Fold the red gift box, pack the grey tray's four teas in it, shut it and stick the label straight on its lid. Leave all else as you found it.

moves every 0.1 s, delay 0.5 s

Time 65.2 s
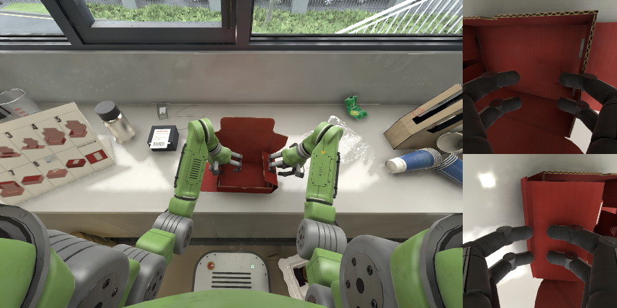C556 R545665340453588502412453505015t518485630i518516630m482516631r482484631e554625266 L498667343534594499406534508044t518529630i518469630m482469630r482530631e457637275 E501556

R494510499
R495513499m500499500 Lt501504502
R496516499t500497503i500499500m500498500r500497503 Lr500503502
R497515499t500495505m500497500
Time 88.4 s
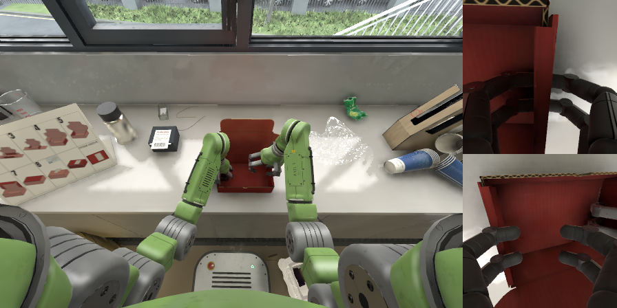C556 R530666342468595502405468504045t519470630i518531630m482531631r482469631e548629267 L486685343499600501400499501005t517510628i518489627m482489627r482510628e459637273 E501556

L501458501500500498500t501512501i500486501m500486501r500515501
L504461500500500494500t501517501i500481502m500481502r500520501
L512471500500500487500t500513501i500487502m500487502r500514501
Rt499498502 L520480500499500481500t500507501i500493502m500493502r500507501
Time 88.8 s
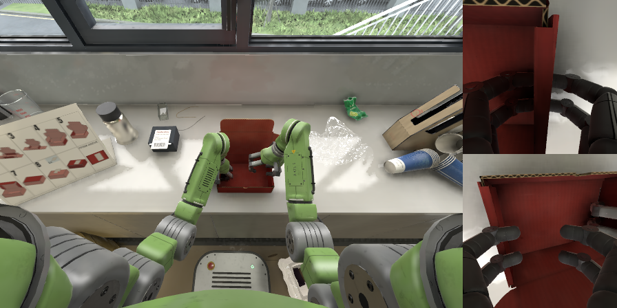C556 R530666341468595501405468505045t519470630i518531630m482531631r482469631e548629267 L486684343499600500400499502008t517512628i518488628m482488628r482512628e460636273 E501556

Re501506496 L526488500499500478500e494503501
Re501503496 L524495501500500480500t500501501
L514506501500500487500
Rt500498502 L504515501
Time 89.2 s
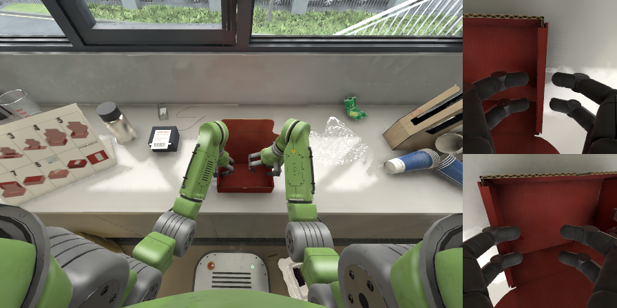C556 R530666341468595501405468504045t519471630i518531630m482531631r482469631e548629267 L487668343505600501400505502037t519526629i518473629m482473629r482527630e459632275 E501556

L500520500
L500520500
L501519500
Lt500504504r500502501
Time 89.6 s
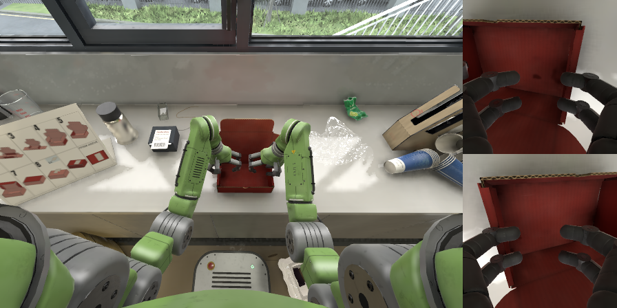C556 R530666341469595501405469505044t518471630i518531630m482531631r482469631e549628267 L498663343531595500405531502046t518531631i518469631m482469631r482531630e458634275 E501556

Rt501499502 L501518499t500505505
Lt500505506
Lt500505506r500503502
Lt500506506
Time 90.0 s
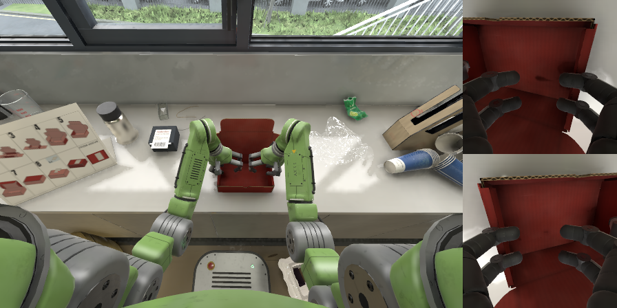C556 R530666342468595502405468504045t518470630i518531630m482531631r482469631e549628268 L498666344532595501405532501043t518528627i518469631m482469631r482529629e458635276 E501556

Lt500506506r500503502
Lt500506507
Lt500506507
Rt500498502 Lt500507507r500502502
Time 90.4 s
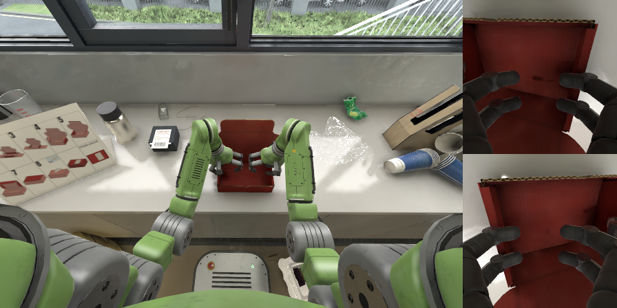C556 R530666342468595502405468503045t519470631i518531630m482531631r482469631e549628268 L498666344530595501405530501043t519529628i518469631m482469631r482530630e458634276 E501556

Lt499507506
hold
Rt500497502 Lr500501500
R502503500 L497512499t500506504
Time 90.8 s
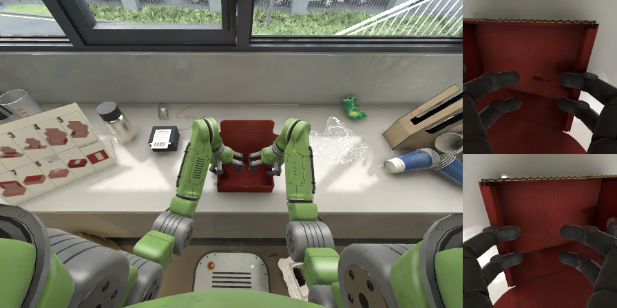C556 R530666342468595502405468503044t519471631i518531630m482531631r482469631e549628268 L498666344529596500404529501044t519530629i518469631m482469631r482531631e458634276 E501556

R511486501500499502500 L490490498
R523469501503499500500 L480470497503501497500
R535461498508500495500t500499500 L466459496509499503500t500502501r500499499
R542465492511502490500t500501499 L454462491512498509500t500497497
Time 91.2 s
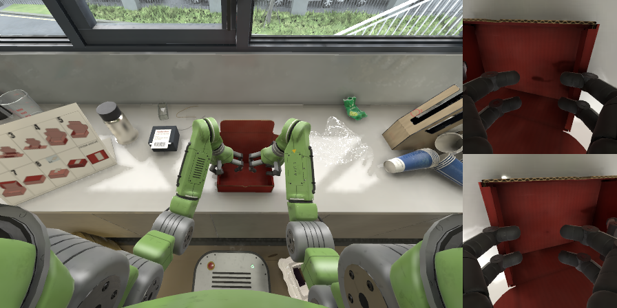C556 R530666342468595502405468503044t518471631i518531630m482531631r482469631e549628268 L498666344529596500404529501045t518530631i518469631m482469631r482532632e458634276 E501556

R547468490512503487500t500501498 L446465490513497511500t500496496
R549467494512503487500 L441466494512498511500t500497497
R546464503510503488500 L440469503509499511500
R542460511509503488500 L440470510507499510500
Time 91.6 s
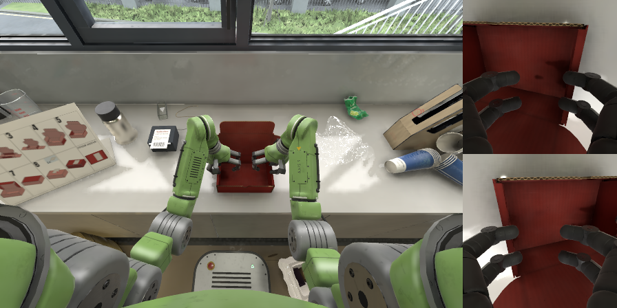C556 R536658340469595503405468502047t518468632i518531630m482531631r482469631e550623264 L493659341530595502405530502050t518536634i518469631m482469631r482532632e456631271 E501556

R536455517508503488500 L441470515506500509500
R529458516507502489500 L441470516506500509500
R516473509504501493500 L441469516506500508500
L448472513505500507500
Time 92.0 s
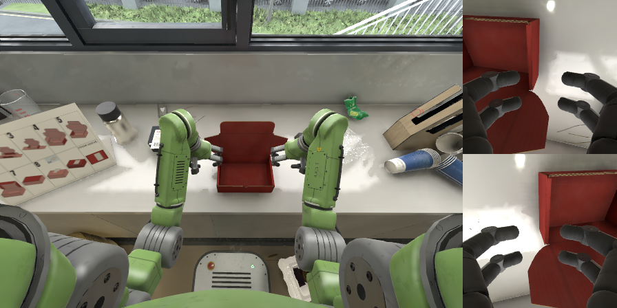C556 R556645340485597521401484501046t518469631i518531630m482531631r482469631e552619261 L471645341516597520401516503046t518532631i518469631m482469631r482531631e451625266 E501556

R500498499 L468483507503500505500
L488494502
hold
hold
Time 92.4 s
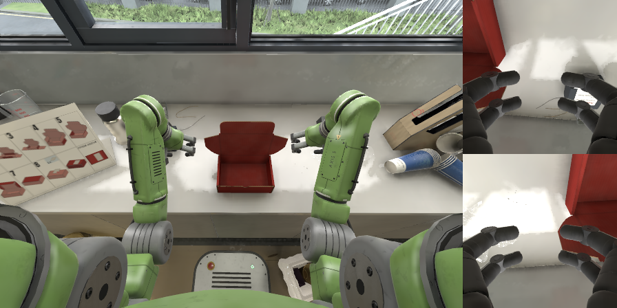C556 R570628345500595530400498503046t518469631i518531630m482531631r482469631e554612265 L447633347505596528400505504046t518531631i518469631m482469631r482531631e447617268 E501556

hold
hold
R500500498 L499499498
R500500497 L499499497
